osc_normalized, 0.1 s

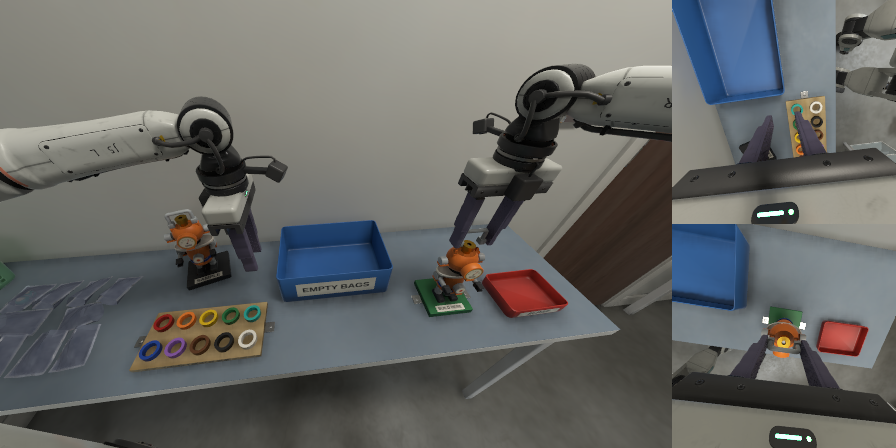R 536 -176 213, 0 1 -100, 34 -94 -1, 60. L 419 259 178, 0 0 -100, -94 -34 0, 40. Base. Head 13 40. Camera 153 19 529, 75 17 -64, 23 -97 0

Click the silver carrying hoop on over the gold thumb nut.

[0.001, 0.000, -0.015, 0.000, 0.000, 0.000, 0.25, 0.000, 0.000, 0.000, 0.000, 0.000, 0.000, 0.37, 0.000, 0.000, 0.000, 0.000, 0.000]
